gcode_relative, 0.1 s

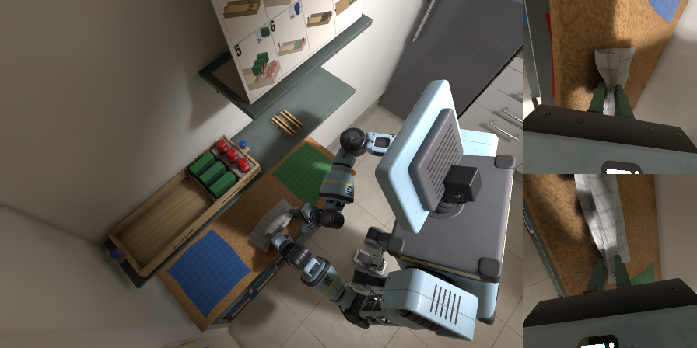R 510 41 748, 73 -4 -69, 66 -25 71, 17. L 558 181 749, 66 -24 -71, 67 -23 70, 17. Base. Camera 415 451 1978, 22 -38 -90, -90 -43 -4

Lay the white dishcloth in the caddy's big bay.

T1 G91 G1 X-1.9 Y0.6 Z1.6
T2 G91 G1 X-2.0 Y0.9 Z0.9
